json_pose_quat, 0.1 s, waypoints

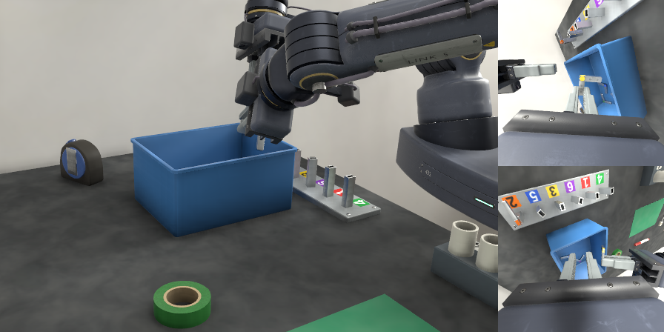R 509 -127 1005, 25 42 -87, -5 90 43, 19. L 561 -49 991, 0 -81 -59, 36 55 -75, 9. Camera 884 676 1222, -39 -85 -35, -92 40 4
{"right": {"position": [0.509, -0.127, 1.005], "rotation": [0.129, 0.005, 0.967, 0.219], "gripper": 0.019}, "left": {"position": [0.561, -0.049, 0.991], "rotation": [0.082, 0.162, 0.877, -0.445], "gripper": 0.009}}

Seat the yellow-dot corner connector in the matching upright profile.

{"right": {"position": [0.514, -0.122, 1.012], "rotation": [0.130, 0.012, 0.962, 0.238]}, "left": {"position": [0.561, -0.048, 0.990], "rotation": [0.020, 0.037, 0.890, -0.454], "gripper": 0.000}}
